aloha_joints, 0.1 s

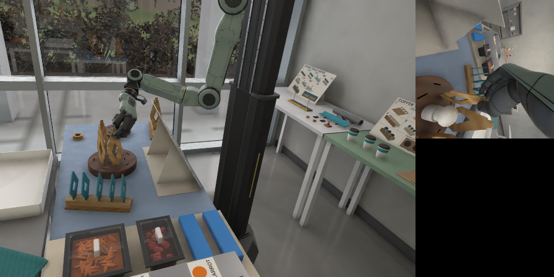R joints 34 1 102 54 -94 -128, 528 -85 958, 63 4 -77, -1 100 5, 18, tips 19 38 149, 31 74 150, 9 75 150, -13 48 79. Torso joints 792. Base. Camera 815 974 1486, -52 -73 -44, -84 53 11
[0.599, 0.017, 1.784, 0.942, -1.649, -2.240, 0.16, 0.019, 0.038, 0.149, 0.031, 0.074, 0.150, 0.009, 0.075, 0.150, -0.013, 0.048, 0.079, 0.792, 0.000, 0.000, 0.000]

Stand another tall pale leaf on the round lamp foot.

[0.616, 0.000, 1.842, 0.948, -1.686, -2.217, 0.16, 0.019, 0.038, 0.149, 0.031, 0.074, 0.150, 0.009, 0.075, 0.149, -0.013, 0.048, 0.080, 0.792, 0.000, 0.000, 0.000]
